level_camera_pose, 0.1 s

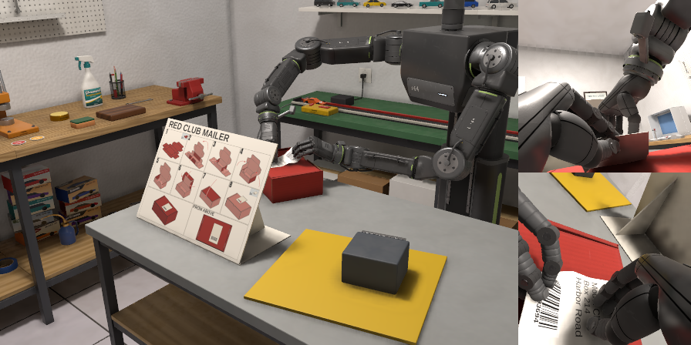R 29 552 1568, 12 99 -3, -19 0 -98, 12, tips 13 27 104, 18 52 105, 3 51 105, -10 53 102, -23 54 92. L 94 533 1581, -92 34 18, 38 85 38, 0, tips 13 -33 104, 18 -40 105, 3 -43 104, -10 -40 101, -23 -43 91. Base. Camera 645, -1 36 93, 100 4 0
R507638642512599497481500402012t500500500i500500500m500500500r500500500l500500500 L524633645408534518538585538000t500500500i500500500m500500500r500500500l500500500 B500500500

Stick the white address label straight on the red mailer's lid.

R507639642513599498481500402010t500502499i500498499m500501500 Lt500501500i500501500m500500499r500500501
